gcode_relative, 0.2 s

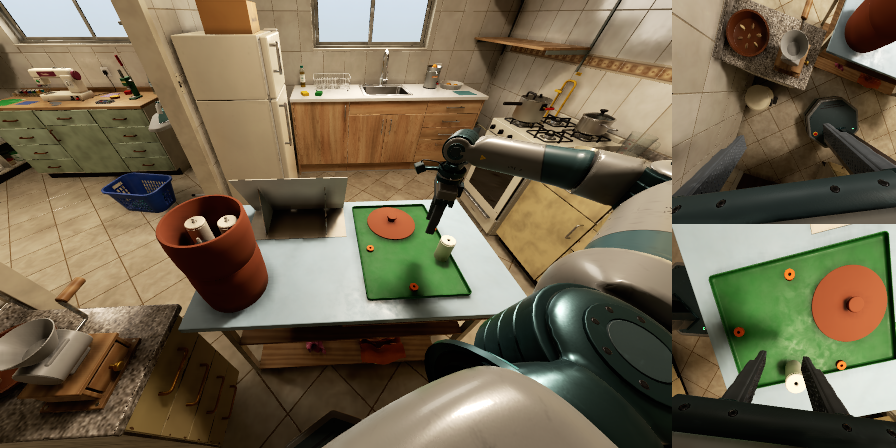R 425 -582 190, 0 1 -100, 65 -76 -1, 58. L 366 482 501, 0 0 -100, 0 -100 0, 128. Base. Head -31 43. Camera 124 -43 689, 63 -37 -68, -51 -86 0

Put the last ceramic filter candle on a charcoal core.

T1 G91 G1 X-18.6 Y-43.2 Z-19.7
T2 G91 G1 X0.0 Y-0.3 Z0.1
